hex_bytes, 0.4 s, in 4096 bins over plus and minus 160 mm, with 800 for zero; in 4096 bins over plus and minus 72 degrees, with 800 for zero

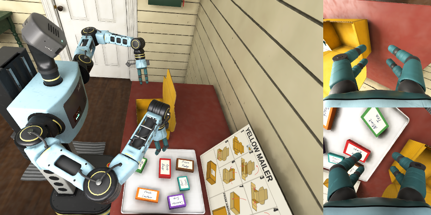R 27 694 475, 1 100 1, -51 -1 86, 64, tips 18 -41 131, 19 40 131, -19 40 131, -19 -40 131. L -59 672 924, 19 91 -38, -8 40 91, 46, tips 18 31 131, 19 -31 131, -19 -31 131, -19 31 131. Base. Camera 1594, 5 69 72, 100 -8 0

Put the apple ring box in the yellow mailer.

7C35CF8B07FE8043D368C8008008008008008008008008008008008007FE804801800800800962800800800800800800800800800800800800800800800
